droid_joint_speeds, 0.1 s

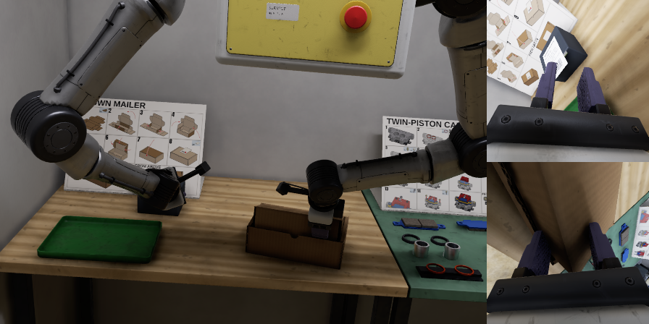R joints 25 24 -102 104 -13 -85 18, 259 -62 108, 56 -5 -82, 82 -9 57, 52. L joints -33 34 -22 102 -85 -30 49, 286 314 140, 93 4 -37, -32 -42 -85, 30. Torso joints 662. Base. Camera -938 -27 664, 93 13 -33, 16 -99 6

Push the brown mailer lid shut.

[0.08, 0.07, 0.21, 0.13, 0.78, 0.15, -0.29, 0.39, 0.08, 0.18, 0.09, -0.16, -0.02, 0.03, -0.37, 0.68, 0.000, 0.000, 0.000, 0.00]
